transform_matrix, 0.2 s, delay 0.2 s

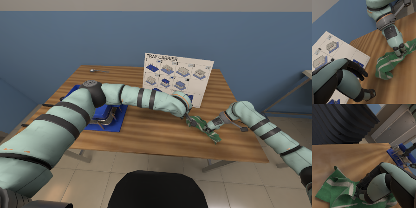R 408 -268 14, 0 2 -100, -25 97 2, 0, tips 12 25 104, 18 37 104, 4 37 104. L 443 -119 120, 0 -1 -100, -82 57 0, 32, tips 12 -17 104, 18 -61 105, 3 -62 105. Base. Head 4 44. Camera 138 4 582, 62 5 -78, 7 -100 -1
right matrix: -0.969 -0.247 -0.002 0.408 -0.247 0.969 0.018 -0.268 -0.003 0.018 -1.000 0.014; gripper: 0.000; thumb: 0.012 0.025 0.104; index: 0.018 0.037 0.104; middle: 0.004 0.037 0.104
left matrix: -0.572 -0.821 0.001 0.443 -0.821 0.572 -0.006 -0.119 0.004 -0.004 -1.000 0.120; gripper: 0.032; thumb: 0.012 -0.017 0.104; index: 0.018 -0.061 0.105; middle: 0.003 -0.062 0.105
base: 0.000 0.000 0.000
head: 0.071 0.769

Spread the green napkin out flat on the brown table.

right matrix: -0.969 -0.247 -0.007 0.407 -0.247 0.969 0.023 -0.268 0.001 0.024 -1.000 0.012; thumb: 0.014 0.036 0.101; index: 0.017 0.032 0.101; middle: 0.004 0.035 0.103
left matrix: -0.572 -0.821 0.001 0.444 -0.820 0.572 -0.005 -0.120 0.004 -0.004 -1.000 0.120
head: 0.068 0.769
